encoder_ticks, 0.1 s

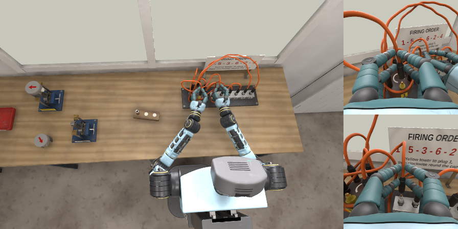R joints 4 12 -24 106 -35 -29 134, 605 -130 170, 99 10 -9, 10 -99 4, 4, tips 18 -5 131, 19 15 131, -19 16 130, -19 -8 129. L joints 10 7 -39 109 -32 -33 127, 567 -15 217, 94 -34 -5, -34 -94 -7, 1, tips 18 0 128, 19 -17 132, -19 -14 131, -19 12 130. Torso joints 770. Base. Camera 78 209 1306, 31 -4 -95, -6 -100 2
2093,2186,1775,3259,1651,1715,3573,4,18,-5,131,19,15,131,-19,16,130,-19,-8,129,2158,2128,1609,3290,1683,1669,3491,1,18,0,128,19,-17,132,-19,-14,131,-19,12,130,770,0,0,2048

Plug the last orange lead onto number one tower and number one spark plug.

2094,2172,1781,3243,1635,1728,3580,0,18,31,102,19,-35,86,-19,-30,92,-19,34,89,2155,2121,1613,3275,1673,1680,3496,0,19,-30,103,19,34,86,-19,34,88,-19,-34,87,770,0,0,2048
